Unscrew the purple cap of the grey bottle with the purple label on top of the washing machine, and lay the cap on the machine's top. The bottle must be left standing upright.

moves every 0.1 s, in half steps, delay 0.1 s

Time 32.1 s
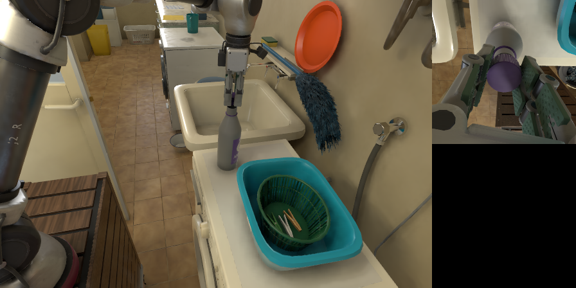C539 R515578409500600500496500400035

hold
R519494517
R540494537
R561514555
R568538560
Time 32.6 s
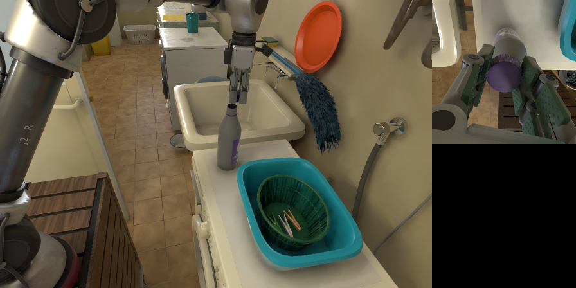C539 R521578414500600500496500400035

R563568555
R550588545
R536602532
R528608523
R519612517
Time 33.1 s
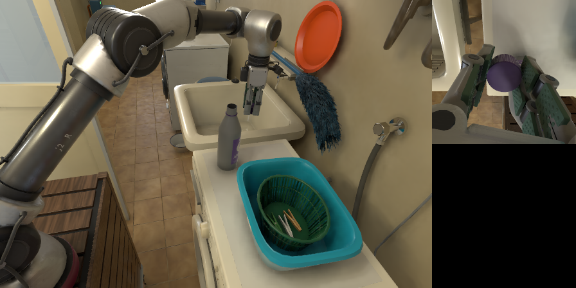C539 R534599426500600499496499400035

R514614512
R510614508
R508612505
R504600502
R503586501
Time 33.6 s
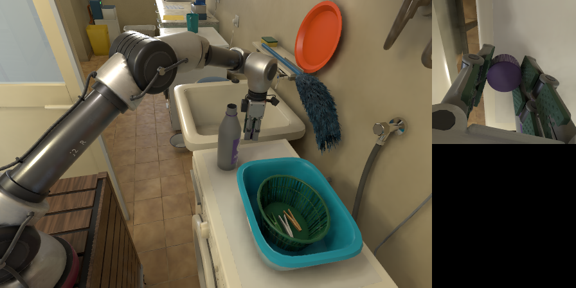C539 R537628429500600500496500400035

R500566500
R499552498
R499532498
R499516498
R499504498
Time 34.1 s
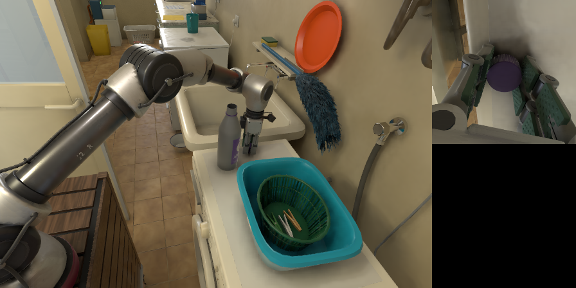C539 R538643430500600500496500400035

hold
hold
R499496498500500500500
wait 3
R497496499500500500515
hold
hold
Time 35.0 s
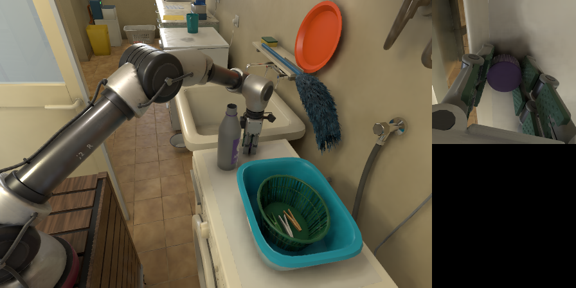C539 R538643430500600500496500400035

hold
hold
hold
R499488498500500500504
R499464498502500499500
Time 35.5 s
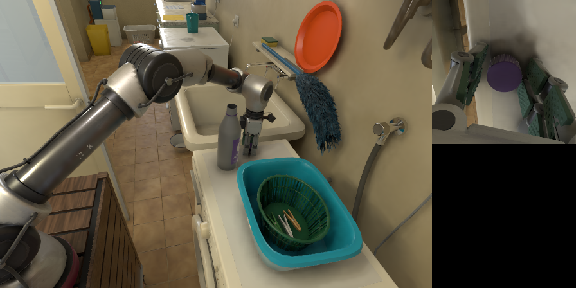C539 R538643430500600500496500400053

R503436501506500494511
R509410507516500484500
R514396512522500475520
R519384517527500470500
R524384521527500470535
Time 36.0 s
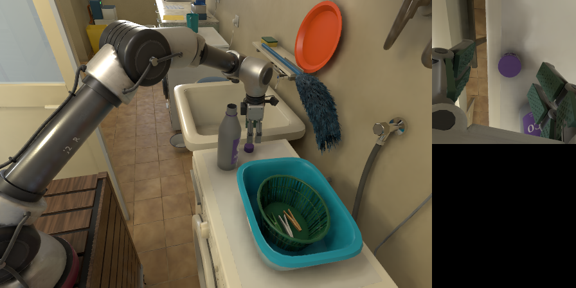C539 R540624432513598512497513401085

R528388523525500471500
R526398524521500476500
R524412521517500481500
R519436517512500486500
R510466508507500491500
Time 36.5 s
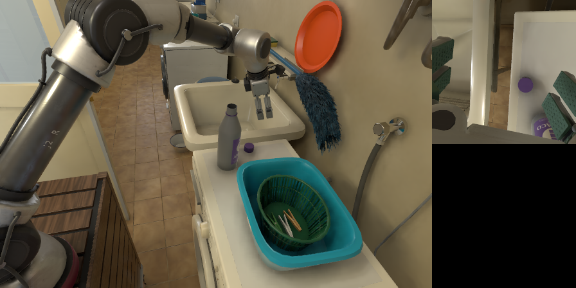C539 R547598438532590530501531405112

R501488502502500496500
R499496498
hold
hold
hold
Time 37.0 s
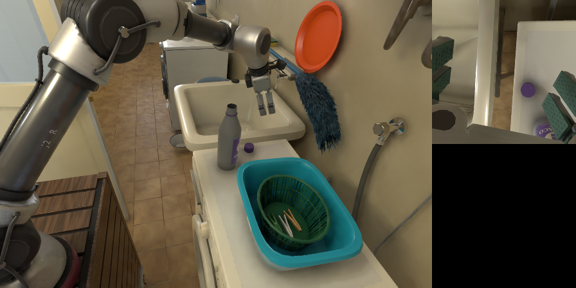C539 R548596439535588532502533406112

hold
hold
hold
hold
hold
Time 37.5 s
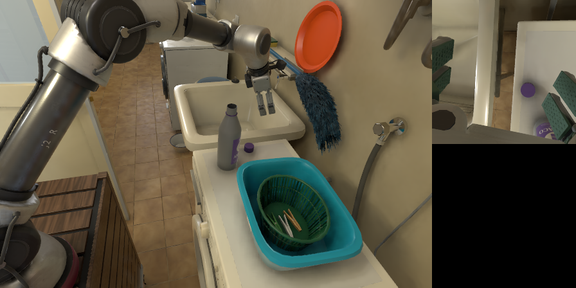C539 R548596439535588532502533406112

done
